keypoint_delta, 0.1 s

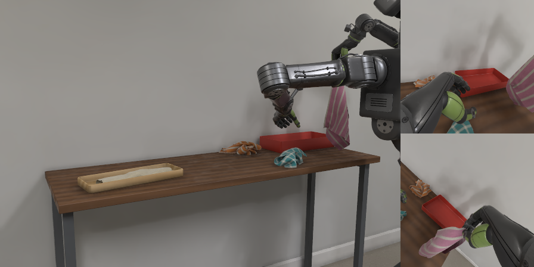R 647 -23 1762, 1 100 -1, -60 1 80, 0, tips 16 46 121, 21 56 125, 4 54 124, -13 52 122, -28 53 109. L 409 213 1633, 62 68 40, 42 14 -90, 43, tips 15 -19 124, 21 -76 125, 4 -77 125, -12 -78 122, -28 -79 109. Base. Camera 376, 0 16 99, 100 0 0

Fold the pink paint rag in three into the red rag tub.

R499500500500500500497500498t501513494i499489496m500497498r500500500l500500500 L510500514507497488507498498t500502500i500499500m500500500r500500500l500500500 B500500500
